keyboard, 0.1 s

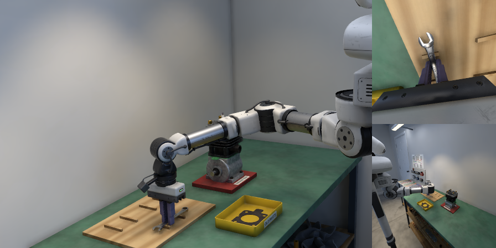R -91 652 1391, 0 100 -1, -82 0 57, 13. Base. Camera 680, -1 25 97, 100 6 0

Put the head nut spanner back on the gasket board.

> z17
